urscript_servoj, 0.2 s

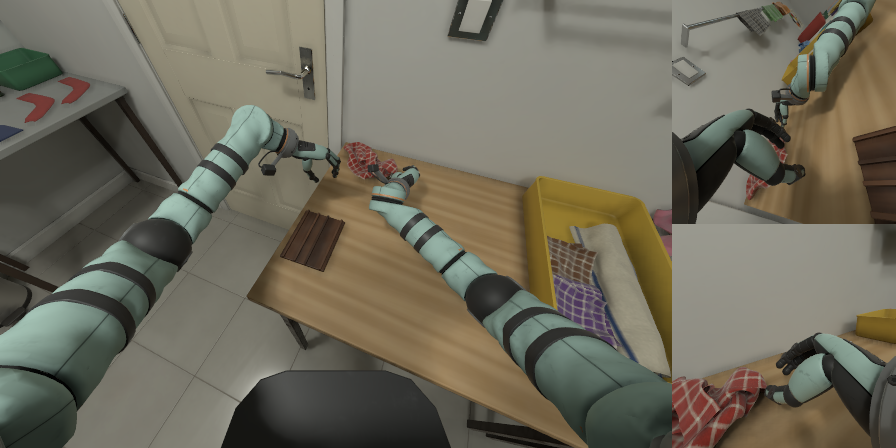R joints 48 16 -34 65 -11 -81 160, 701 -191 50, 81 9 -58, 26 -94 22, 26, tips 13 20 104, 18 59 105, 3 59 105. L joints 65 22 -25 58 106 -83 -31, 616 28 117, 5 -25 -97, -18 95 -26, 36, tips 13 -15 104, 18 -63 105, 3 -63 105. Torso joints 235. Base. Head 0 46. Camera 144 0 550, 59 0 -81, 0 -100 0
servoj([0.8387, 0.2796, -0.5854, 1.1431, -0.1926, -1.4123, 2.7961]) # right
rq_move(171) # right
set_thumb([0.013, 0.020, 0.104]) # right
set_index([0.018, 0.059, 0.105]) # right
set_middle([0.003, 0.059, 0.105]) # right
servoj([1.1263, 0.3763, -0.4449, 1.0146, 1.8556, -1.4525, -0.5373]) # left
rq_move(142) # left
set_thumb([0.013, -0.015, 0.104]) # left
set_index([0.018, -0.063, 0.105]) # left
set_middle([0.003, -0.063, 0.105]) # left
set_torso([0.235])
set_base([0.000, 0.000, 0.0000])
set_head([-0.0010, 0.7990])

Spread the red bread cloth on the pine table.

servoj([0.8304, 0.2408, -0.5449, 1.0867, -0.2684, -1.3537, 2.8119]) # right
servoj([1.1255, 0.3752, -0.4448, 1.0120, 1.8552, -1.4515, -0.5400]) # left
rq_move(143) # left
set_thumb([0.013, -0.015, 0.105]) # left
set_base([0.000, 0.000, 0.0004])
